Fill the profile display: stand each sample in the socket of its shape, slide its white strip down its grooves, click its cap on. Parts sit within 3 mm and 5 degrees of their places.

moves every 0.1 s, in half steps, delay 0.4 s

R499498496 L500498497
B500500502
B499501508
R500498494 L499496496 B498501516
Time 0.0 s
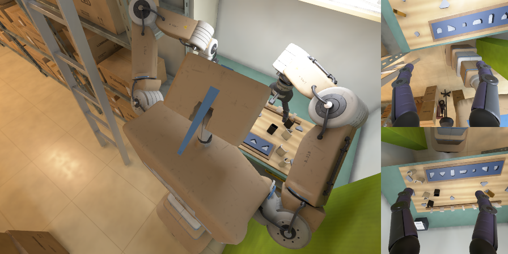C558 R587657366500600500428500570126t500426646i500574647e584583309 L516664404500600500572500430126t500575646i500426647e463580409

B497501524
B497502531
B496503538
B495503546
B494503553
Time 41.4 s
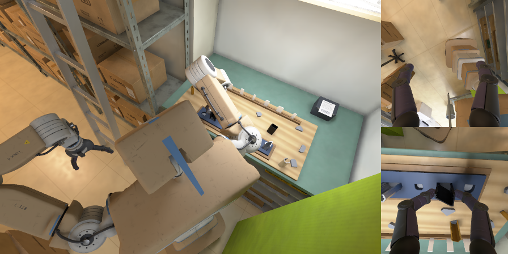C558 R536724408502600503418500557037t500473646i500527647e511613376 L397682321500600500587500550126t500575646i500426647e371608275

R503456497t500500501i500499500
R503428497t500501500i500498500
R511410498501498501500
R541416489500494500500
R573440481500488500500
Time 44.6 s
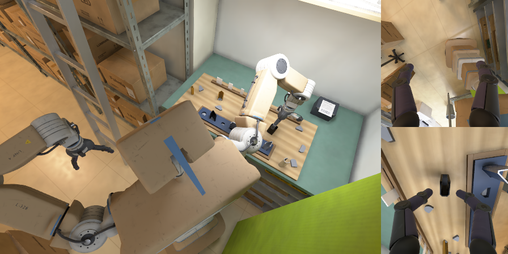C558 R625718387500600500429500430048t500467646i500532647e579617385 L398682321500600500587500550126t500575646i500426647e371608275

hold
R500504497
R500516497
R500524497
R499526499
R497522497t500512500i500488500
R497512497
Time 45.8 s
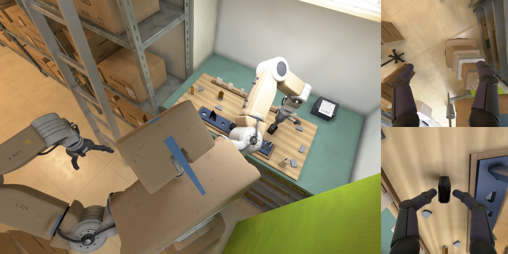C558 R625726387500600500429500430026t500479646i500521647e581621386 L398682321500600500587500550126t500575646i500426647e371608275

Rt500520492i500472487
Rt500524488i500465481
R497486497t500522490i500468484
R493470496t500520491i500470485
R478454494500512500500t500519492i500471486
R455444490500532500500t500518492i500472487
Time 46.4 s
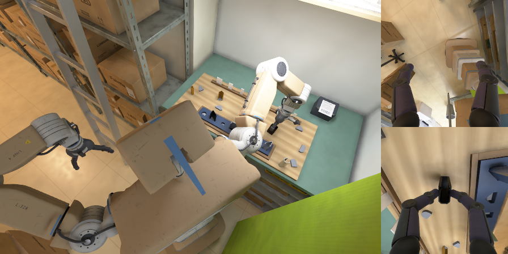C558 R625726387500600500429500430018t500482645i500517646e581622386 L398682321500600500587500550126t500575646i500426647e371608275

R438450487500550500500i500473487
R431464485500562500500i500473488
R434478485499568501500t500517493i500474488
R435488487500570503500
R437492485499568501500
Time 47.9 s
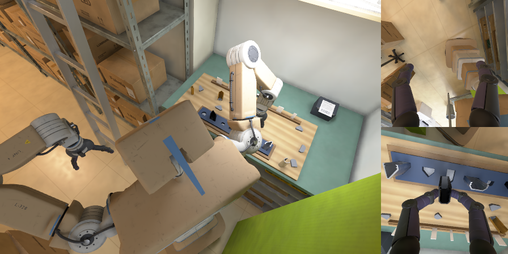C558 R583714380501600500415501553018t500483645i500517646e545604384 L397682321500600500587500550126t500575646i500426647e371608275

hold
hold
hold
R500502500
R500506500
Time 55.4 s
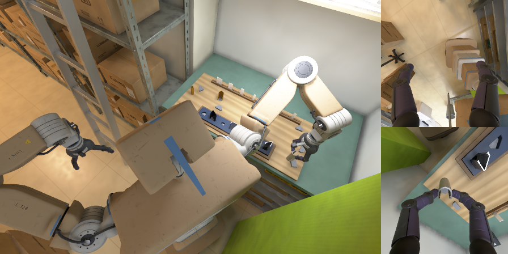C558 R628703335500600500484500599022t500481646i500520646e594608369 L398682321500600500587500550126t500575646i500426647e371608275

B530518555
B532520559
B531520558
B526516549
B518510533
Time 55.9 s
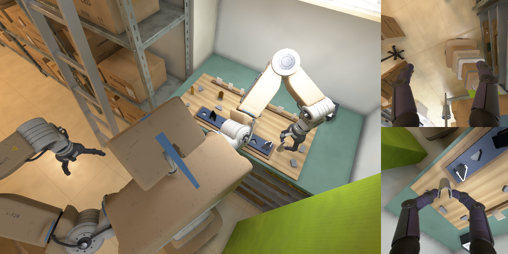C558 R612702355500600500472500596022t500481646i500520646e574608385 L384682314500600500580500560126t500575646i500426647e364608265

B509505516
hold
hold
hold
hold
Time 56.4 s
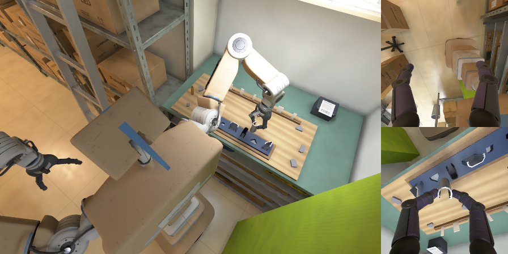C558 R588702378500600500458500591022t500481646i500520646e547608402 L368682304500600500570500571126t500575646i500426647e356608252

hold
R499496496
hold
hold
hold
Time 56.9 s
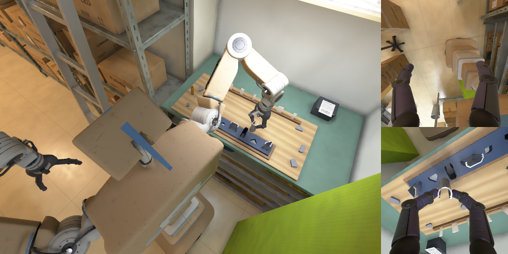C558 R588703378500600500458500591022t500481646i500520646e546608402 L369682304500600500570500571126t500575646i500426647e356608253

R486494505500486500500
R470492515500470500500
R455488526500452500500
R448486530500440500500
R448488530501432501500
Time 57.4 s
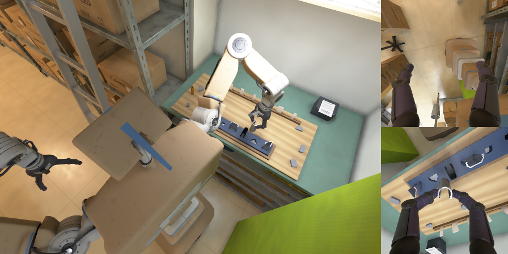C558 R587702378500600500455500589022t500481646i500520646e545608403 L369682304500600500570500571126t500575646i500426647e356608253

R451488530501428501500
R458488528500430500500
R461490529500430500500
R464490531500428503500
R466488532500428503500
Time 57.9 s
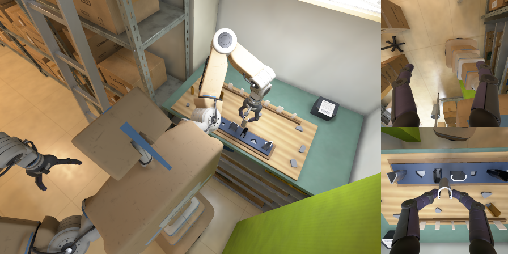C558 R575700386500600500418500557022t500481646i500520646e533606406 L369682304500600500570500571126t500575646i500426647e356608253

R468488530501428501500
R468490530501428501500
R467490529500428500500
R465490527500428500500
R465492524501428501500
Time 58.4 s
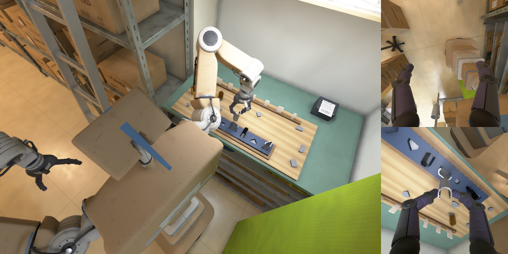C558 R565698395500600500400500493022t500481646i500520646e519605408 L369682304500600500570500571126t500575646i500426647e356608253

R465492522501428501500
R463492521501428501500
R463492521503428500500
R460494521501428499500e455500487
R460496519500428500500
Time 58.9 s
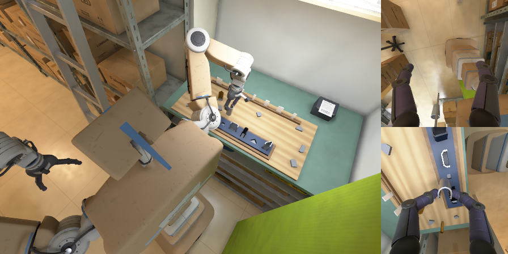C558 R555696404500600500432499427022t500481646i500520646e505606407 L369682304500600500570500571126t500575646i500426647e356608252

R458498517500428500500
R456500517501428501500
R453504514501428501500
R452508513500428500500
R451514515500430500500e455514484
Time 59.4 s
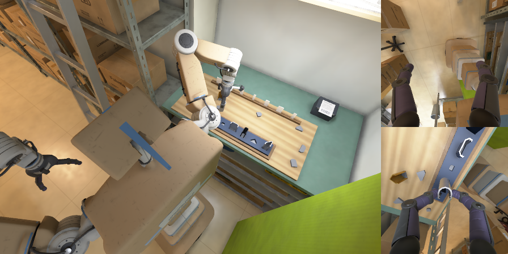C558 R545696409500600500486500401022t500481646i500520646e496606405 L369682304500600500570500571126t500575646i500426647e356608252

R450524517501428501500e465504481
R454536518501428501500e471512489
R460548521501434501500e472532505
R470560517501456501500e477548516
R483564511501482501500e487550521
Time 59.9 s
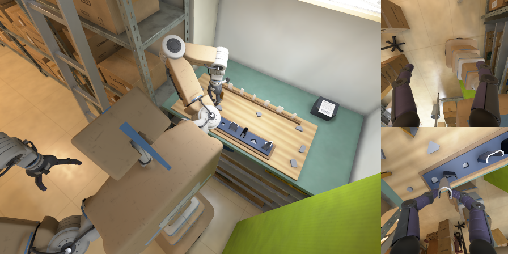C558 R532699414500600499552499414022t500481646i500520646e484610402 L369682304500600500570500571126t500575646i500426647e356608252

R491554505e495542518
R497536500e494528511
R500516497e496514504
Re497504500
hold
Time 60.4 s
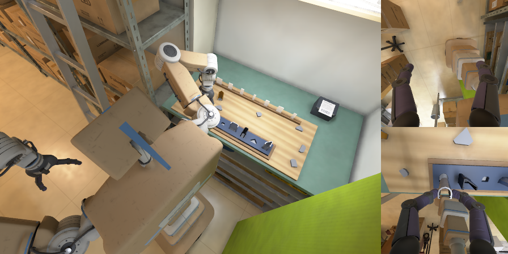C558 R523715419500600499582500442022t500481646i500520646e478621405 L369682304500600500570500571126t500575646i500426647e356608252

hold
R501498499
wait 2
R504498499
hold
R501498499
hold
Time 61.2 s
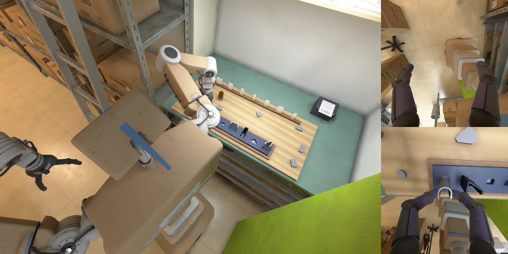C558 R523718419500600500581500442022t500481646i500520646e479623406 L369682304500600500570500571126t500575646i500426647e356608252

hold
R501498499
R503500500500498500500
R503502500
R500506500500500497500
R500508497
R499506496501500499500
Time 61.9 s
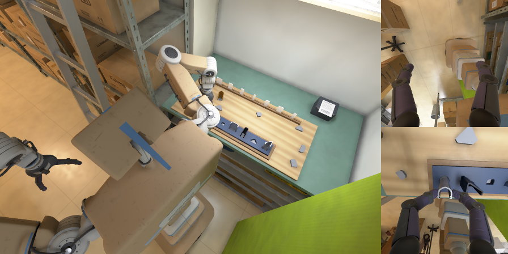C558 R523718419500600500581500442022t500481646i500520646e479623406 L369682304500600500570500571126t500575646i500426647e356608252

R500506497501500499500
R500508497501500499500
R500510497501500499500
R500508497501500499500
R500508497
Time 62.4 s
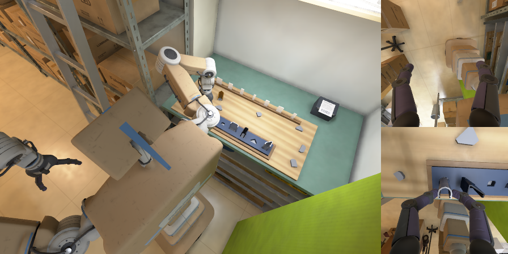C558 R523720420501600500582499443022t500481646i500520646e478625406 L369682304500600500570500571126t500575646i500426647e356608252

R500508497501500499500
R500506497
R500502497501500499500
hold
R501502499i500479491
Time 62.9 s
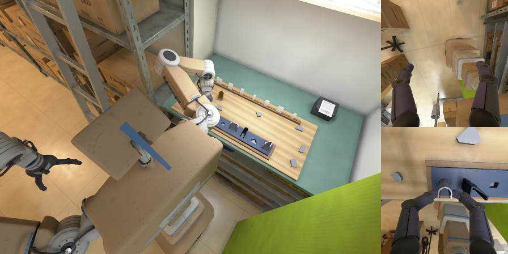C558 R523723419502600501582499443022t500481646i500520646e477628406 L369682304500600500570500571126t500575646i500426647e356608252

hold
Rt500507498i500489497
R501500499t500500501i500500501
Rt500498500i500502500
R501500499t500496500i500504500
R501498499t500493499i500506499
R501494499t500493500i500506500
R502482496i500504500
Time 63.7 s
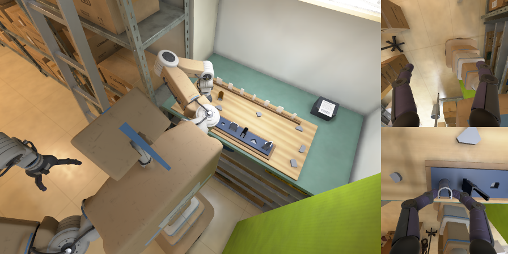C558 R523724419503600502582498443023t500480646i500521646e476628406 L369682304500600500570500571126t500575646i500426647e356608252

R502464496
R504440502t500489500i500511500
R508416509
R526420528499494501500
R552450553499486501500e557466520
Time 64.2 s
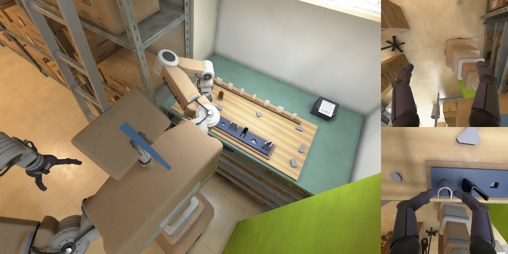C558 R523722419503600502582498442038t500472646i500527646e476626405 L369682304500600500570500571126t500575646i500426647e356608252

R570480571499478501500e579490541
R574504579499472501500e585510546
R575518580499466501500
R571524576500466500500
R566528570501468501500
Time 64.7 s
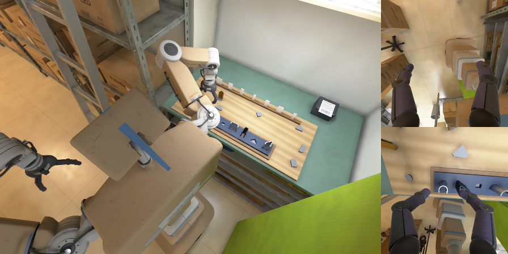C558 R530705428502600502586499448059t500462646i500538646e487615407 L369682304500600500570500571126t500575646i500426647e356608252

R553534557501476501500
R537534537503484500500
R519532520503492500500
R507522507
R501510501
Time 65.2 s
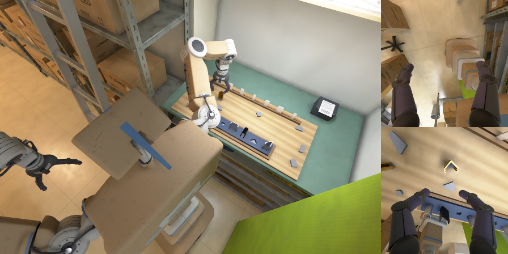C558 R548711447501600499596499473059t500462646i500538646e508621416 L369682304500600500570500571126t500575646i500426647e356608252

hold
hold
hold
hold
hold
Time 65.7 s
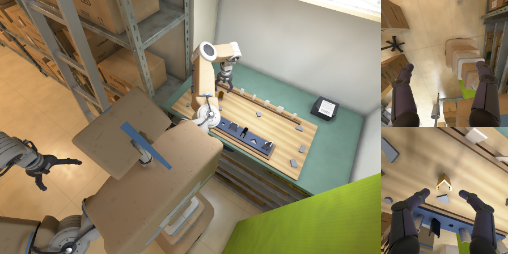C558 R553718453501600499598499480059t500462646i500538646e516628418 L369682304500600500570500571126t500575646i500426647e356608252

R499494496
hold
R499496496
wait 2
R500508497
R500522497501498501500
R500526497
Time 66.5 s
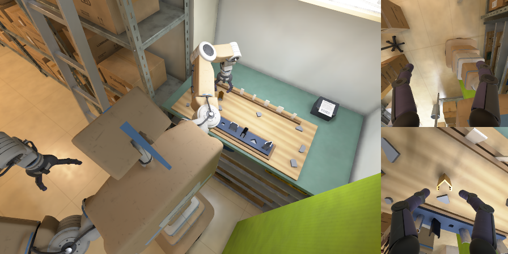C558 R553718453501600500598499480059t500462646i500538646e516628418 L369682304500600500570500571126t500575646i500426647e356608252

R500524497t500506500i500494500
R500518497t500512500i500488500
R500508497t500512500
R500502497t500512500i500489500
Rt500503499i500495499
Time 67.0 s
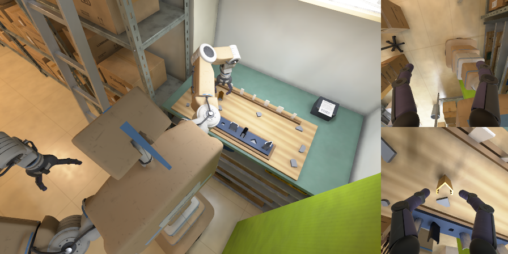C558 R553723453500600500598500481059t500462646i500538646e516630419 L369682304500600500570500571126t500575646i500426647e356608252

R500496497t500511496i500483495
Rt500520492i500471488
Rt500526489i500464483
Rt500525490
R500492497i500465484
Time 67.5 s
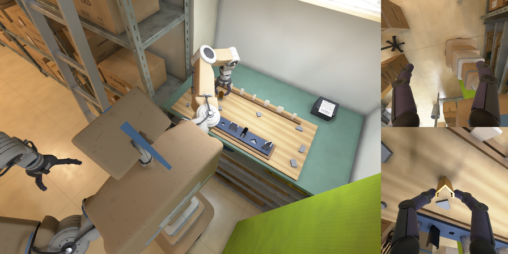C558 R553726453500600500598500481032t500476645i500524646e517633420 L369682304500600500570500571126t500575646i500426647e356608252

R502478493t500523491i500466485
R505458487t500522491i500467485
R512438469500502500500i500467486
R520426451500504500500
R530432433500508500500t500521492i500468487e495448483
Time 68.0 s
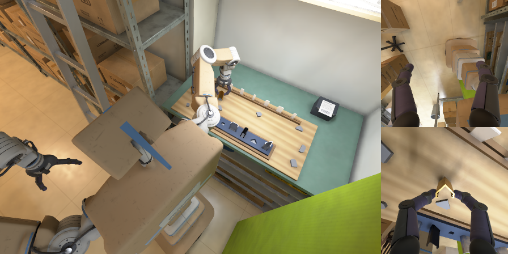C558 R553724453500600500598500481029t500477645i500523645e516631419 L369682304500600500570500571126t500575646i500426647e356608252

R538442421500510500500e506446480
R541454412497512500500i500469487e509458483
R542462408497514500500t500520492e512470486
R542470408497514500500t500520493i500470488e522466482
R545474405497516500500e527468482
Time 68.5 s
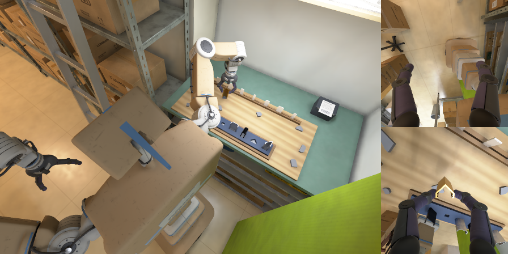C558 R559708439500600501597500476029t500477645i500524646e515619415 L369682304500600500570500571126t500575646i500426647e356608252

R547476401497516500500
R545478402499516499500t500519493i500471488
R544482404499516499500t500518493i500472489
R545484402497516500500i500473489
R547490404499516501500e560488479
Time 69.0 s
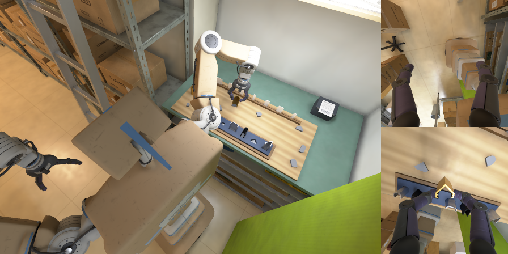C558 R571700415500600501593500463029t500477645i500524646e521611411 L369682304500600500570500571126t500575646i500426647e356608252

R545496402500514500500e563482471
R544508401499514499500e569496474
R542520408497512500500
R539540416497510500500
R533554430499508499500e572556490
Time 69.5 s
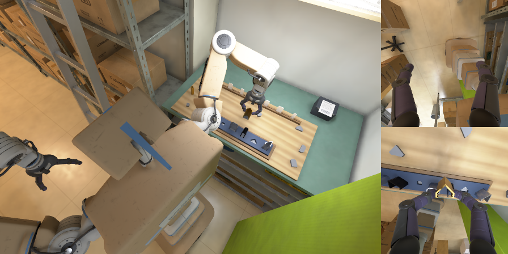C558 R582697392500600501587501451029t500477645i500524646e533609408 L369682304500600500570500571126t500575646i500426647e356608252

R524560450499506499500
R512560469
R505548485
R500534492
R500516494
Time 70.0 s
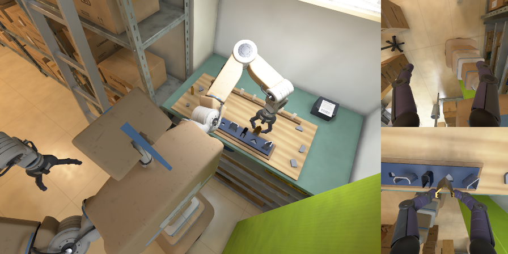C558 R593710370499600500582501442029t500477645i500524646e557618402 L369682304500600500570500571126t500575646i500426647e356608253

hold
hold
hold
R501498499
R503500503
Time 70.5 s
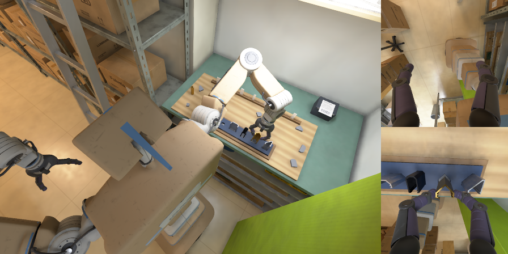C558 R594718368500600500582500442029t500477645i500524646e561623401 L369682304500600500570500571126t500575646i500426647e356608253

hold
R501498499
R500500497501502499500
R500502497
R499504496501500499500
R499506496
R499508496503500497500e504516502
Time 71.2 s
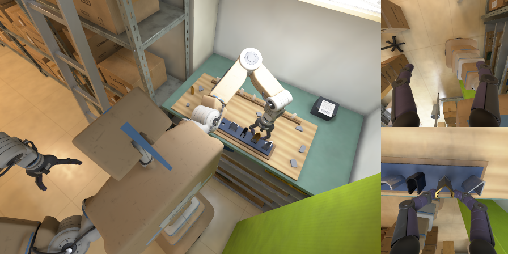C558 R594718368500600500582500442029t500477645i500524646e560623401 L369682304500600500570500571126t500575646i500426647e356608253

R499508496e503520506
R500506497503500497500
R499506496t500517494i500474490
R499508496503500500500
R499508496503500500500
